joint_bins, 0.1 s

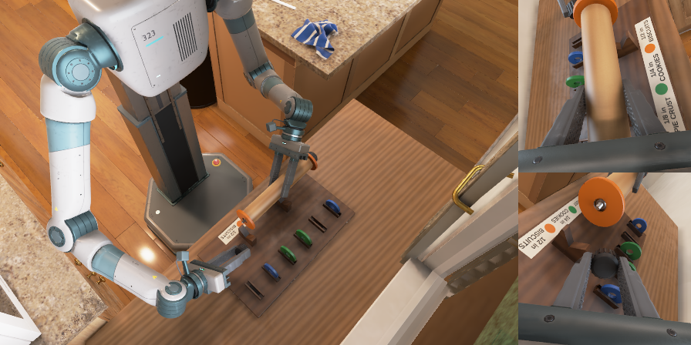R joints 18 36 -20 88 -82 79 -114, 547 -192 137, 1 87 -50, 81 28 51, 37. L joints 2 13 -17 122 -135 78 -72, 492 30 147, 34 -68 -65, -88 0 -47, 49. Torso joints 900. Base. Camera 839 -406 1248, -34 35 -87, 72 70 -1

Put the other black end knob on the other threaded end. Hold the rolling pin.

121 121 136 123 142 135 106 53 128 129 129 129 129 129 129 77 127 128 128 128
